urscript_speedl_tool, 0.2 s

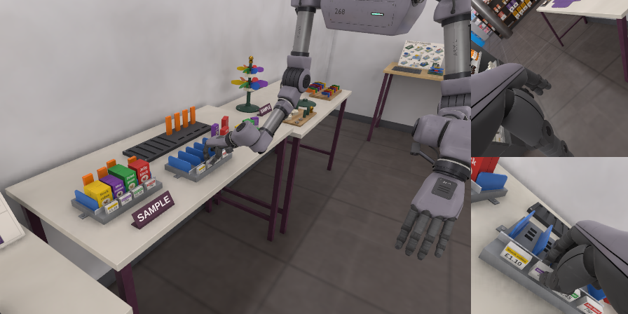R -78 604 1082, -22 96 16, -82 -28 50, 5, tips 15 37 124, 21 57 126, 5 57 125, -12 43 56, -28 40 51. L 404 440 500, 0 100 0, 68 0 74, 96, tips 15 12 123, 26 -105 124, 5 -106 125, -16 -106 122, -40 -102 103. Base. Camera 660, 2 47 88, 100 -4 0

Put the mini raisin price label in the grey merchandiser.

speedl(in_tool([-0.006, -0.007, -0.001, 0.13, 0.10, 0.03]), a=5) # right
rq_move(255) # right
set_thumb([0.000, 0.000, 0.000]) # right
set_index([0.000, 0.000, 0.000]) # right
set_middle([0.000, 0.000, 0.000]) # right
set_ring([0.000, 0.000, 0.000]) # right
set_little([0.000, 0.000, 0.000]) # right
speedl(in_tool([0.000, 0.000, 0.000, 0.00, 0.00, 0.00]), a=5) # left
rq_move(0) # left
set_thumb([0.000, 0.000, 0.000]) # left
set_index([0.000, 0.000, 0.000]) # left
set_middle([0.000, 0.000, 0.000]) # left
set_ring([0.000, 0.000, 0.000]) # left
set_little([0.000, 0.000, 0.000]) # left
set_base([0.000, 0.000, 0.00])
